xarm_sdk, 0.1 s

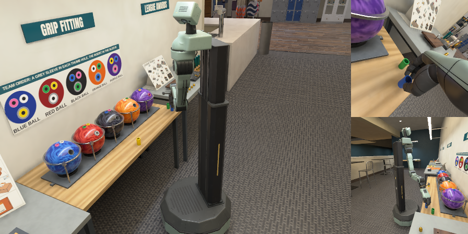R -14 -659 62, 1 -1 -100, -21 -98 1, 22, tips 19 34 148, 31 75 150, 8 76 149, -14 52 68. Base. Camera 552 1426 1100, -24 -85 -48, -96 29 -4
arm.set_servo_cartesian([-14.3, -659.4, 61.7, 179.6, -0.8, -12.3])
arm.set_gripper_position(161)
arm.move_thumb(19.1, 34.3, 148.3)
arm.move_index(31.3, 75.0, 150.2)
arm.move_middle(7.8, 75.5, 149.4)
arm.move_ring(-14.0, 51.7, 67.7)
base.move(0.0, 0.0, 0.0)

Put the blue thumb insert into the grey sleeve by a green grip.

arm.set_servo_cartesian([15.5, -643.3, 86.6, 177.2, -4.3, -12.2])
arm.set_gripper_position(54)
arm.move_thumb(21.1, 47.3, 145.3)
arm.move_index(30.3, 67.0, 148.2)
arm.move_middle(7.5, 70.7, 147.5)
arm.move_ring(-14.2, 52.1, 67.8)
